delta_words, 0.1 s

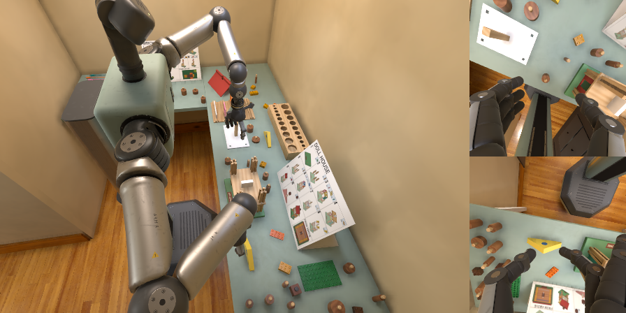R 15 845 274, -1 100 0, -41 -1 91, 37, tips 0 -29 145, 23 102 129, 0 26 147, -23 101 131. L 26 788 812, 0 100 0, 51 -1 -86, 84, tips 0 56 145, 23 -47 147, 0 -46 147, -23 -47 147. Base. Camera 1035, 2 78 63, 100 -2 0

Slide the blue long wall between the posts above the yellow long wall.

R right 0 tipaway 0t500500500i500500500m500500500r500502497 L right 4 down 15 away 62 ccw 9 close 18t500491500i500512500m500511500r500511500 B500500500
